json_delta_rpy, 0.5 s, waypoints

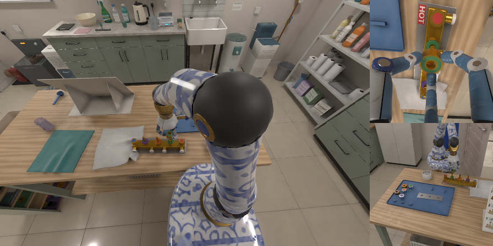R 366 198 1020, 0 0 -100, -90 43 0, 34, tips 0 -24 146, 22 13 146, -22 13 146. Base. Head -4 54. Camera 13 146 1588, 59 -4 -81, -7 -100 0

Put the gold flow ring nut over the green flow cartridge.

{"arm": {"position": {"x": -1.9, "y": 2.1, "z": -8.0}, "rotation": {"roll": 1.1, "pitch": -1.4, "yaw": 0.0}, "grip": 0.13, "thumb": {"thumb_x": 0.0, "thumb_y": 1.9, "thumb_z": -1.1}, "index": {"index_x": -3.9, "index_y": -2.9, "index_z": -1.9}, "middle": {"middle_x": 3.8, "middle_y": -2.8, "middle_z": -1.9}}}
